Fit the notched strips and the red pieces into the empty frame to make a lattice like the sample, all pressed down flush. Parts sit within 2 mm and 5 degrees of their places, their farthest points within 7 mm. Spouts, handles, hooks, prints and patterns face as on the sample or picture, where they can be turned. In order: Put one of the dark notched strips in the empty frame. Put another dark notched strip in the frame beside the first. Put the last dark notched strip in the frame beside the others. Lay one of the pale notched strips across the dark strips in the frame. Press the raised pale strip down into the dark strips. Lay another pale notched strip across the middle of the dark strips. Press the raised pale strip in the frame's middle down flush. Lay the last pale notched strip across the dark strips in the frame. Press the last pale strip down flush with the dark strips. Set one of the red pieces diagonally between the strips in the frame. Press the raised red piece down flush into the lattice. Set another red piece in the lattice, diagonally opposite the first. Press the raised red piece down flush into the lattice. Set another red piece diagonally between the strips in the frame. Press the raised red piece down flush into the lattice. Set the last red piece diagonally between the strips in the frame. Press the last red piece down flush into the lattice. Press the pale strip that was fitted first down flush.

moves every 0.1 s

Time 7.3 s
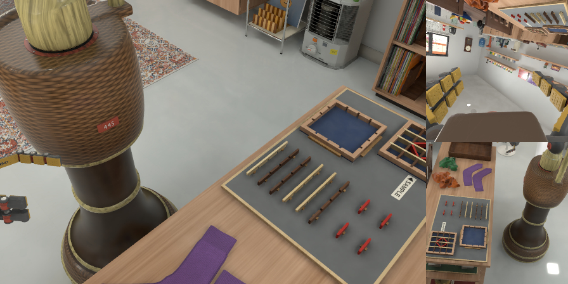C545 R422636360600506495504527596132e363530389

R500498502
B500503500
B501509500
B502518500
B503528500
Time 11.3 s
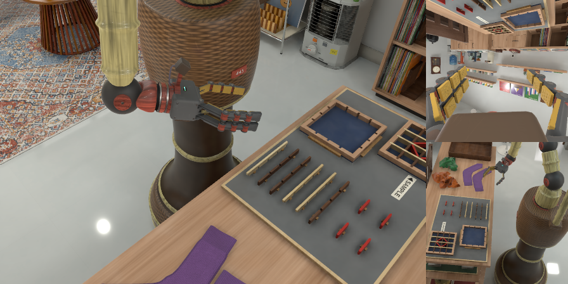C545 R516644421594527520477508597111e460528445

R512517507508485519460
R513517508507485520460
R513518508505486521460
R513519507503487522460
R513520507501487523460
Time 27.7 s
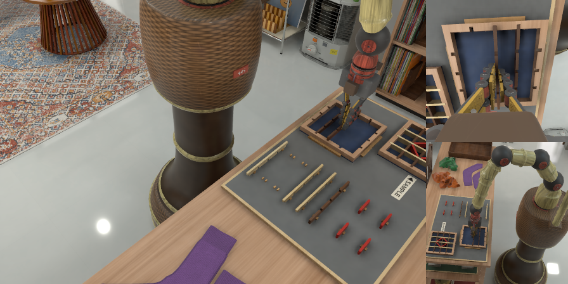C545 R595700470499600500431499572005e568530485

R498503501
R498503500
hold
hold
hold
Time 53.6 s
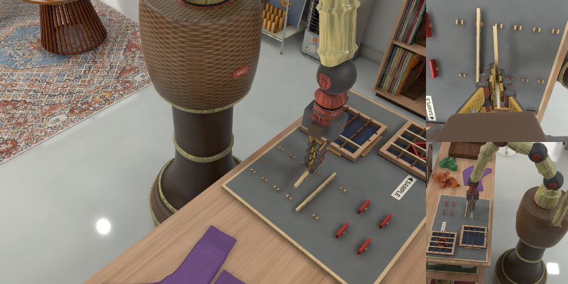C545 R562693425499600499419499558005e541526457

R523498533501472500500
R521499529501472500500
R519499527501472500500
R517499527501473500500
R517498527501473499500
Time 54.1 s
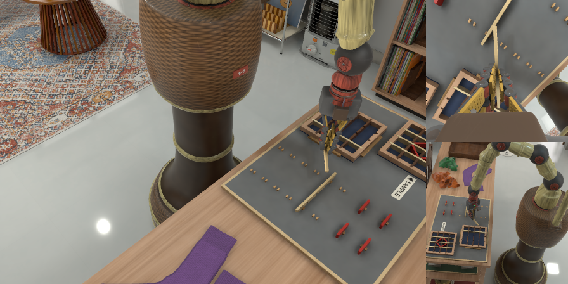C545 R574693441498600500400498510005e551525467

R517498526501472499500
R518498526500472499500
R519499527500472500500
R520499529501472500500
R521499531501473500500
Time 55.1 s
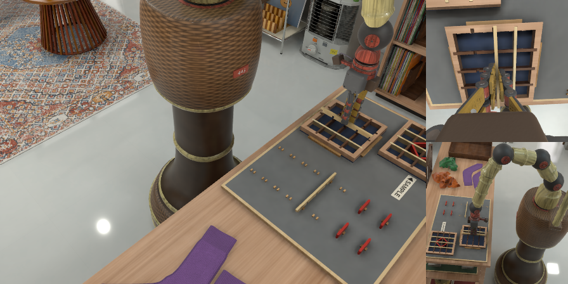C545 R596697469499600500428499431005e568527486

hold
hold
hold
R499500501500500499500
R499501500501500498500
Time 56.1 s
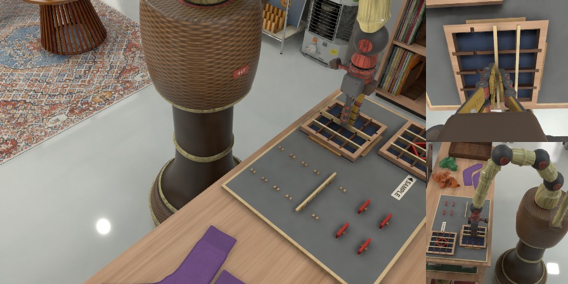C545 R595699469501600501428502431005e568529484

hold
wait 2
R498502501
R498503501
R498504501500499501500
R498505501
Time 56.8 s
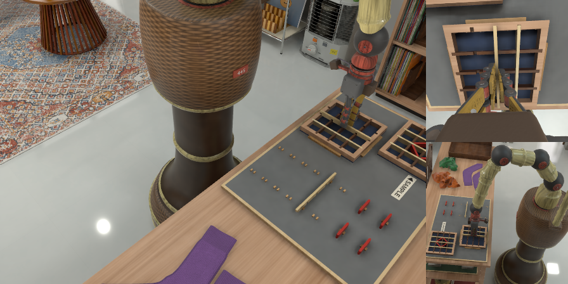C545 R595700469501600501428502431005e568530484

R498505501501500500500
R498504501501502500500
R497504501
R497505501500500501500
R498502501
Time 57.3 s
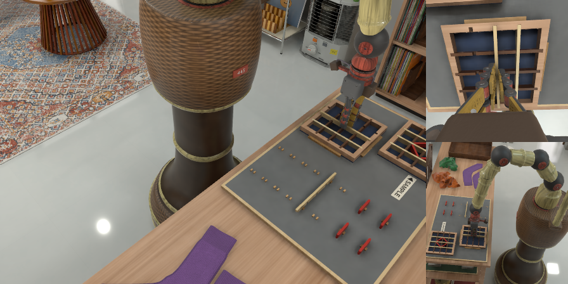C545 R595701469500600501428501431005e569531484

R499499501500499500510
R499499500500500499508
hold
hold
hold
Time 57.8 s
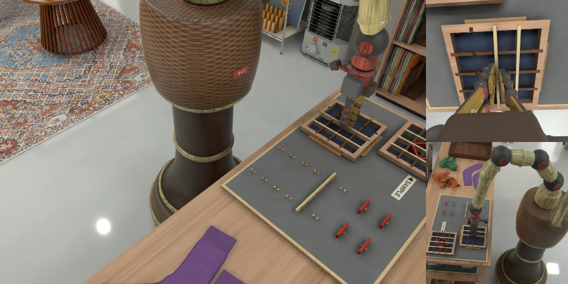C545 R596700469501600501428501431010e568530484

hold
R499499500
R499495500
R499491500500503500486
R499492501500521500500
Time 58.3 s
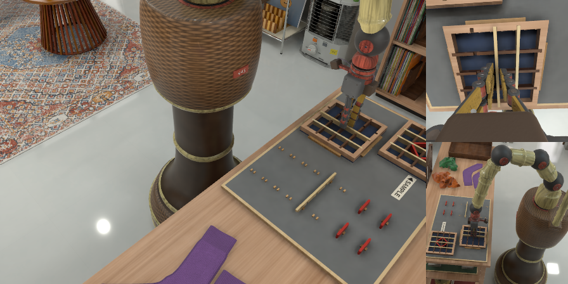C545 R596699469501600501427501432011e568529485

R498495501501541500500
R498498501501550500500
R499499500501548501500
R499500503500531501500
R500502506498511501500
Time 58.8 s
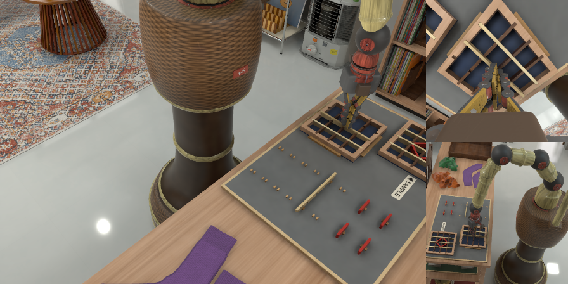C545 R596699470500600501400500500000e568528485

R499504506
R498505502
R498504500500500500500
R497506500
R498505500
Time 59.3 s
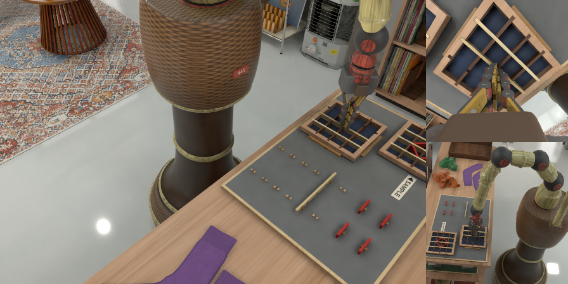C545 R595701471499600500400499502000e570530486

R498505500
R497507500
R497508501501500500500
Re510508495
hold
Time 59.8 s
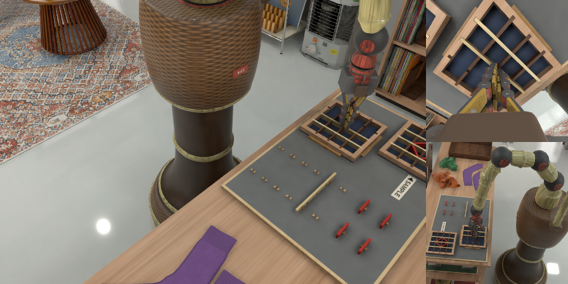C545 R595701471499600500400499502000e571531485

hold
hold
R498500500
R498493497500500501516
R493483487500502500500
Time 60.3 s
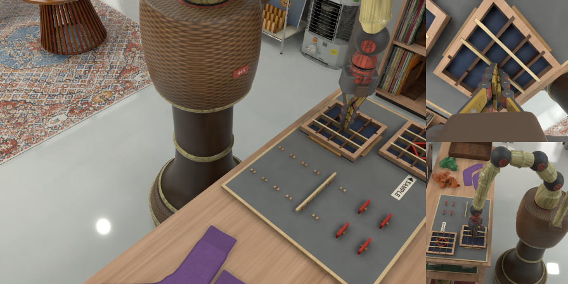C545 R595701471499600500400499502000e571530485

R486476477500505500500
R479482466500509500500
R477492458500513500500
R477498456500516500500
R479499458499517500500
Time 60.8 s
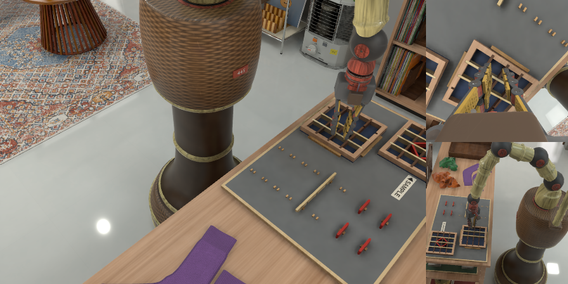C545 R586694452499600501402499521022e560525474

R479498461499517500500
R479498463499518500500
R479498462499518500500
R479498461499517501500
R478498459499517501500
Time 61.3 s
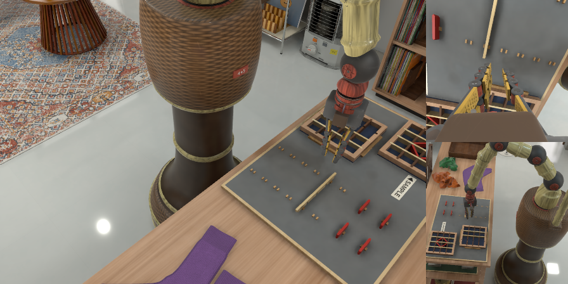C545 R575694431499600501415499552022e549527461

R477499458499517500500
R478500458499515500500
R479502461499512500500
R484506473499507500500
R491508485
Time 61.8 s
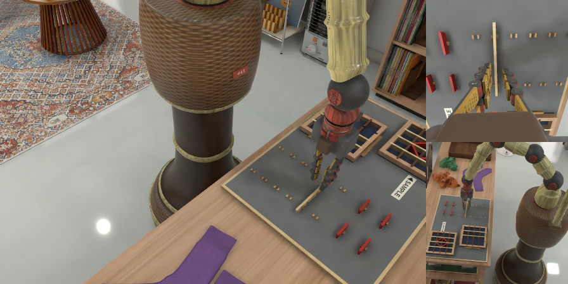C545 R564696410499600501430499571022e539532450

R497505495
R500500500499500500500
hold
R499498501
R499500500
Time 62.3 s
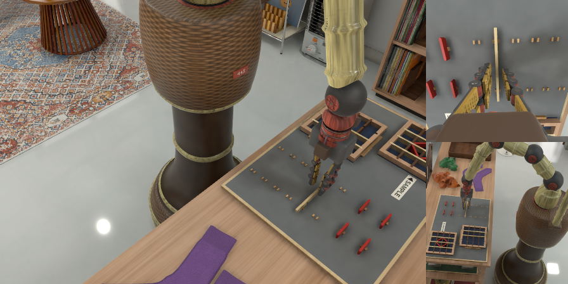C545 R563697409499600500430499572022e539533449

R499505501
R500511501500501500494
R500513501
R500510501
R500505501
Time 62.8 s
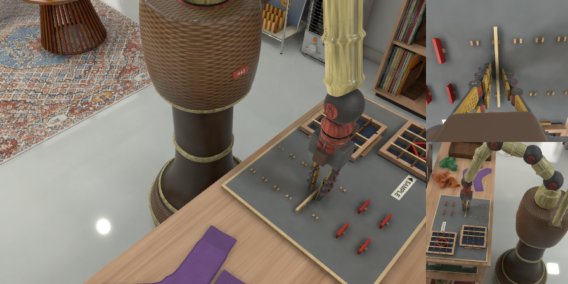C545 R564703409499600500431499572022e540538448

hold
R499498501
R499498501500500500484
hold
hold
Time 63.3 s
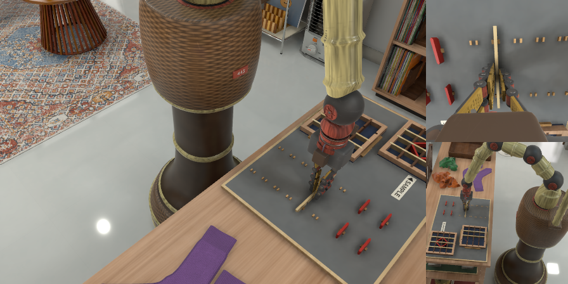C545 R564703409499600500431499572006e541538448

hold
hold
hold
hold
hold
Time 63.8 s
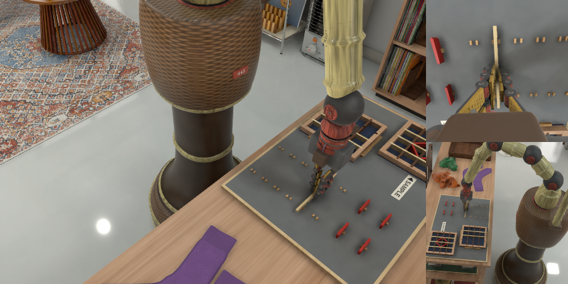C545 R564703409499600500431499572005e541538448

hold
hold
R499490501
R501482504500499500500
R507476515500495500500
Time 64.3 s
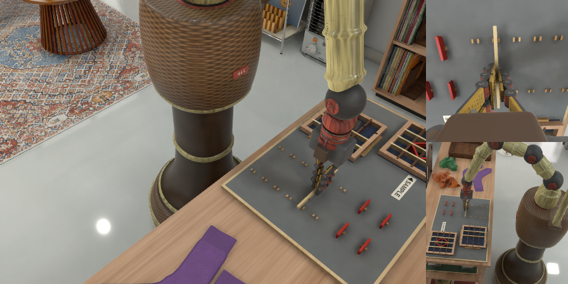C545 R564699410499600500430499571005e540535449

R514475528500489500500
R521482538500481500500
R525492542501475500500
R524499542501472501500
R522500538501471500500
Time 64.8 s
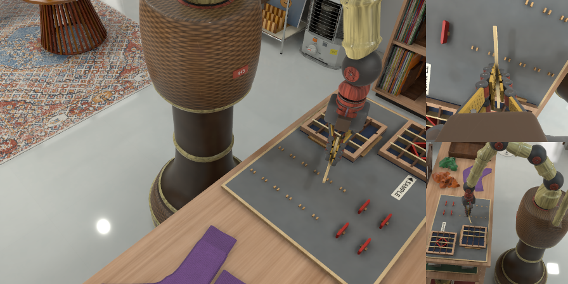C545 R576693431498600499407499536005e549527461

R519500536501471500500
R518498534501472499500
R517498534501472499500
R517499534501471500500
R519499535501471500500
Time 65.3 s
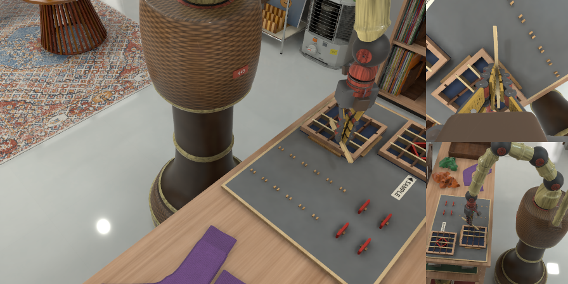C545 R586693447499600500401499488005e558525472

R520498536501471500500
R520498538501471500500
R521499540501472499500
R522501541501475499500
R522503539501479500500
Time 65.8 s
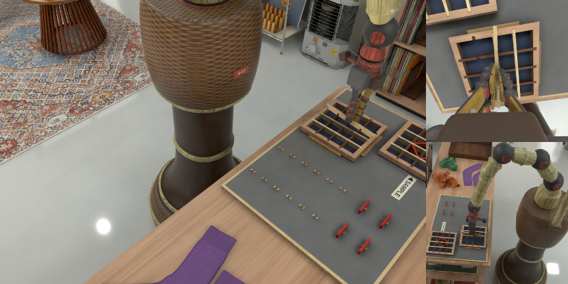C545 R599694471499600500423499436005e568525487

R516507528501487500500
R508509516
R501506506
R499501501500500499500
hold
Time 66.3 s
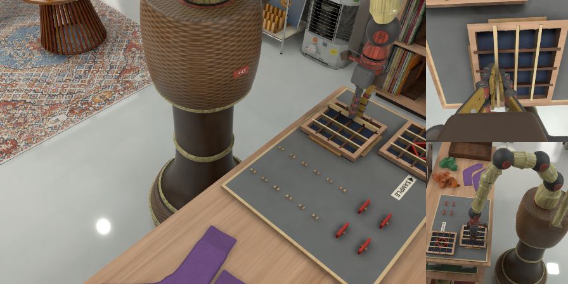C545 R603698477499600500428499430005e572528492

hold
R499499500500500499500
R499501499501500498500
R498502499
R498503500
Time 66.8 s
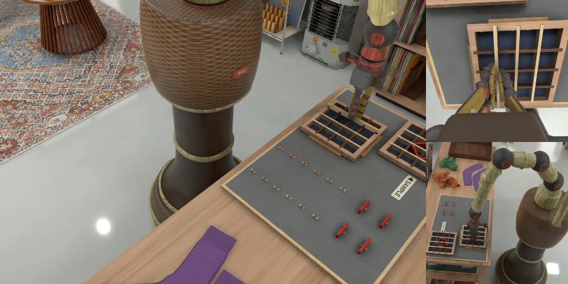C545 R603699477500600501428501430005e572529491

R498503500
R498503501
hold
hold
hold
R498502500
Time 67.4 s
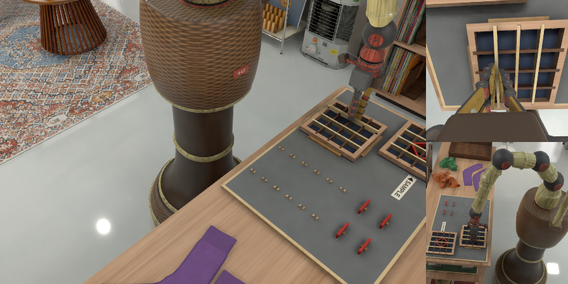C545 R603700477501600501428501430005e573530491

R498503500501501500500
R498503500501500500500
R498503500
R498503501500501501500
R497503501500502500500
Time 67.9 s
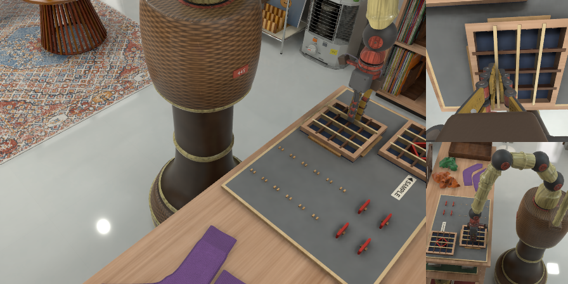C545 R603701477501600502428501431005e573531490

R498503501
R497504501500500500500
R498502500500499500500
R499499500500499499510
R499499500500499499508
